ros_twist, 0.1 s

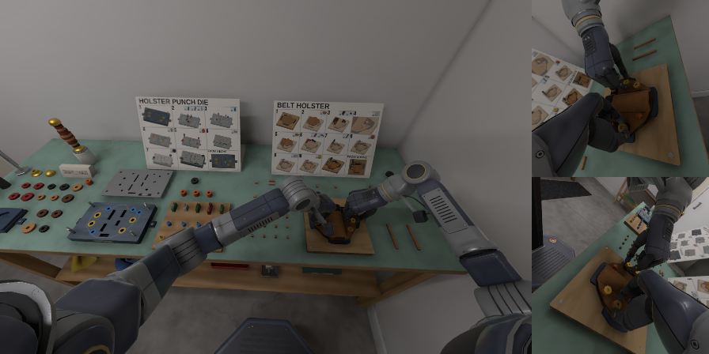R 466 -274 47, 0 0 -100, -2 100 0, 4, tips 15 33 123, 16 61 124, 6 43 72, -10 40 64, -21 39 58. L 453 -156 50, 0 1 -100, -54 84 1, 3, tips 16 -34 124, 16 -61 124, 6 -43 69, -10 -40 61, -21 -39 56. Base. Head 3 48. Camera 113 2 641, 67 4 -74, 5 -100 0

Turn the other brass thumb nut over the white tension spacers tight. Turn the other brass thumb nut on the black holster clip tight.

right_twist: {linear: {x: 0.000, y: 0.000, z: 0.000}, angular: {x: -0.02, y: 0.02, z: -1.88}}
right_gripper: {position: 0.000}
right_thumb: {thumb_x: 0.000, thumb_y: 0.000, thumb_z: 0.000}
right_index: {index_x: 0.000, index_y: 0.000, index_z: 0.000}
right_middle: {middle_x: 0.001, middle_y: 0.001, middle_z: -0.014}
right_ring: {ring_x: 0.000, ring_y: 0.000, ring_z: -0.015}
right_little: {little_x: 0.008, little_y: 0.000, little_z: -0.013}
left_twist: {linear: {x: -0.002, y: -0.003, z: -0.006}, angular: {x: -0.03, y: -0.01, z: -1.88}}
left_gripper: {position: 0.000}
left_thumb: {thumb_x: 0.000, thumb_y: 0.000, thumb_z: 0.000}
left_index: {index_x: 0.000, index_y: 0.000, index_z: 0.000}
left_middle: {middle_x: -0.001, middle_y: 0.000, middle_z: -0.010}
left_ring: {ring_x: 0.000, ring_y: -0.005, ring_z: -0.015}
left_little: {little_x: -0.002, little_y: 0.000, little_z: -0.014}
cmd_vel: {linear: {x: 0.000, y: 0.000}, angular: {z: 0.00}}
head: {pan: 0.00, tilt: 0.00}
